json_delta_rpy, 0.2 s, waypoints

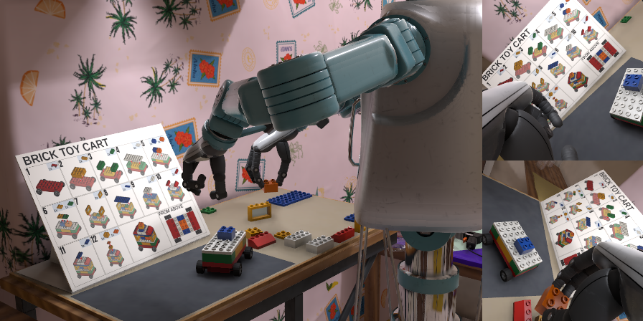R 363 -20 165, 0 2 -100, 86 51 1, 25, tips 15 26 124, 23 67 125, 6 67 125. L 380 279 205, 0 0 -100, -94 35 0, 17, tips 17 -24 106, 17 -69 108, 6 -44 74. Base. Camera -195 1429 585, 39 -89 -23, -92 -39 -2

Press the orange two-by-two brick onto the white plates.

{"right": {"position": {"x": 16.4, "y": 62.9, "z": -12.0}, "rotation": {"roll": 0.0, "pitch": 0.0, "yaw": -7.0}, "grip": 0.11, "thumb": {"thumb_x": 4.1, "thumb_y": 34.1, "thumb_z": -14.0}, "index": {"index_x": -2.1, "index_y": -18.9, "index_z": -6.2}, "middle": {"middle_x": -0.4, "middle_y": -16.6, "middle_z": -6.9}}, "left": {"position": {"x": 0.1, "y": 0.1, "z": 0.2}, "rotation": {"roll": -0.1, "pitch": 0.0, "yaw": 0.0}, "thumb": {"thumb_x": -0.1, "thumb_y": 0.6, "thumb_z": 0.1}, "index": {"index_x": 0.0, "index_y": -0.1, "index_z": 0.0}, "middle": {"middle_x": 0.0, "middle_y": 0.0, "middle_z": 0.1}}}
